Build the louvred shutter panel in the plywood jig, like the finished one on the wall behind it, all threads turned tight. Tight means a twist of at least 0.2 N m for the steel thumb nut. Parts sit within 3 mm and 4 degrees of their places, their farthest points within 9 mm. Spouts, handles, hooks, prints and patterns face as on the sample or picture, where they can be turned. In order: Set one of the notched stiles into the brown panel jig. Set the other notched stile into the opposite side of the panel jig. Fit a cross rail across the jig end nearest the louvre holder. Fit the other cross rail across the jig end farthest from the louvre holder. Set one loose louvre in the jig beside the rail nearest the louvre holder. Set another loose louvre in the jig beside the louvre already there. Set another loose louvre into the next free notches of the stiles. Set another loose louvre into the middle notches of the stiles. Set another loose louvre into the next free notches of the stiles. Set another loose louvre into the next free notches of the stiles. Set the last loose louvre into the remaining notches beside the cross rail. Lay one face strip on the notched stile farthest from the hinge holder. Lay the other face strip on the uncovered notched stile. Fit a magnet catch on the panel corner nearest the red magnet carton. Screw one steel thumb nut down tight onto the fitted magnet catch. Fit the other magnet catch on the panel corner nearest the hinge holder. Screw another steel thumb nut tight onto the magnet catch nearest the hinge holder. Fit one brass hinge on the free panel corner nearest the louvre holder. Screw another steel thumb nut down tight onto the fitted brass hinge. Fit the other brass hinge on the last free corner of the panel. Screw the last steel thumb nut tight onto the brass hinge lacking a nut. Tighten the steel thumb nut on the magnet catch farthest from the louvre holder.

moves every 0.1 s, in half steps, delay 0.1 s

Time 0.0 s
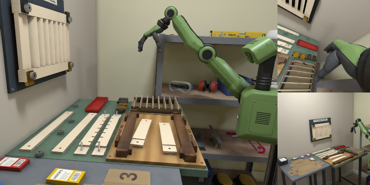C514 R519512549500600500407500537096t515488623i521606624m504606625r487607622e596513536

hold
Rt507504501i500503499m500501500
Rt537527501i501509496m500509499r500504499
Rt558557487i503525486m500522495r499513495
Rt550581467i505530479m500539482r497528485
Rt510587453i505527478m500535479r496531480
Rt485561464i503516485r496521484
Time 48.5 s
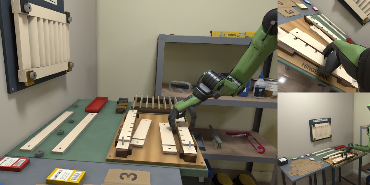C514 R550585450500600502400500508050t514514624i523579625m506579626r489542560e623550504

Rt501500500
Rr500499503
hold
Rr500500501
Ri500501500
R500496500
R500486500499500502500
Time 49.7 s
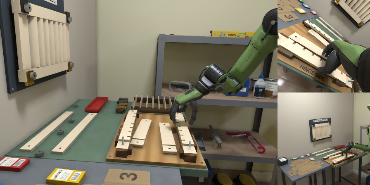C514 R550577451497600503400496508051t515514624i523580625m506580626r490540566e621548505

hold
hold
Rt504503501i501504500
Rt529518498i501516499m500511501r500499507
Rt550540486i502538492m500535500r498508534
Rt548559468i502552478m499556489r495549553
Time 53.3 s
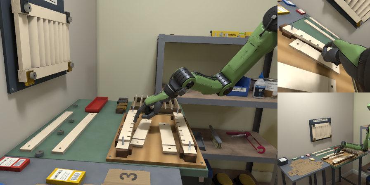C514 R518582452493600502403493521000t532579594i529610621m505540564r490537559e603547492

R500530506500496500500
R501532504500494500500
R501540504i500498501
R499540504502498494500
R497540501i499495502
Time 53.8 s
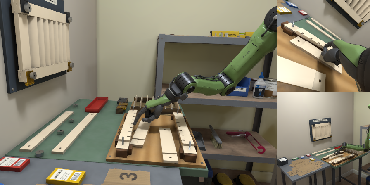C514 R518585453489599501402489517000t532579594i530613620m505540564r490537559e605547494

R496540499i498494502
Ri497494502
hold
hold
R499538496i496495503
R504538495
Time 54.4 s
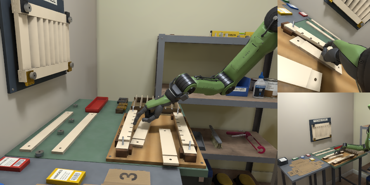C514 R518585454487599500402487515000t532579594i531612620m505540564r490537559e606547496

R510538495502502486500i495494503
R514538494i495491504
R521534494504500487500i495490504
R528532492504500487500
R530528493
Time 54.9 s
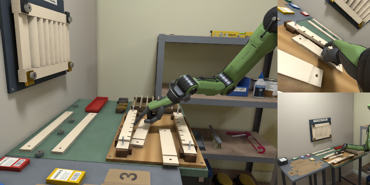C514 R521587453488599500402488513000t532579594i529622616m505540564r490537559e608547498

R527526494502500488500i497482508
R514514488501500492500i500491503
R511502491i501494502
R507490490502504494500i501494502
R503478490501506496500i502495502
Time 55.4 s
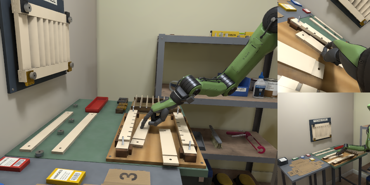C514 R525588453492600501401491514000t532579594i527609622m505540564r490537559e610548498

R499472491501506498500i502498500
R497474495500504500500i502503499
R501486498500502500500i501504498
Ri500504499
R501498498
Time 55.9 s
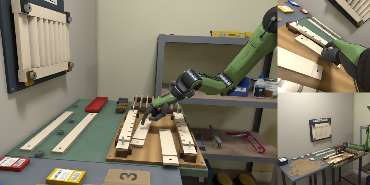C514 R525583452493600502402492518000t532579594i529608622m505540564r490537559e608548496

hold
R499496497
R495480490501496503500
R492462479503492505500
R486446464502488507500
R484442451499484508500
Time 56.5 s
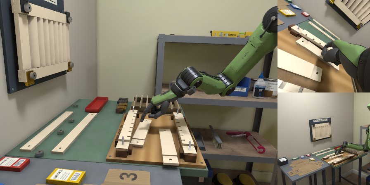C514 R524578450491600502401491515000t532579594i529610622m505540564r490537559e606548495

R485462436496482505500
R487494431496480501500
R491524443497484497500
R495544463500488494500
R497554476500490494500
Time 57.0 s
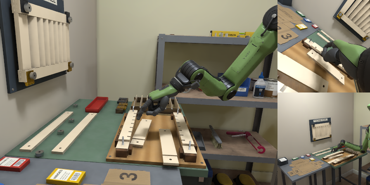C514 R520573434488599498401488499000t532579594i529610622m505540564r490537559e603550482

R498554479501490496500
R499544483501492496500
R500532487501494498500
hold
R503506499
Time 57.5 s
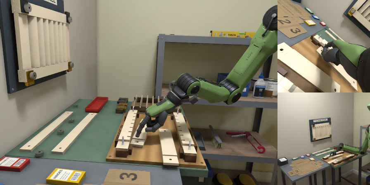C514 R519585429493600499401493491000t532579594i529610622m505540564r490537559e605552476

hold
R500500500
R500502500
R499510502
R499520502501500498500
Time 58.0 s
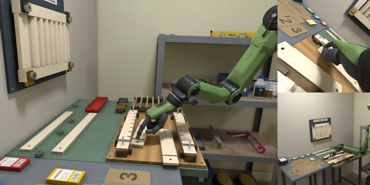C514 R520586429493600498401493490000t532579594i529610622m505540564r490537559e605553476

R499520502500498500500
R500514500
hold
R500504500
hold
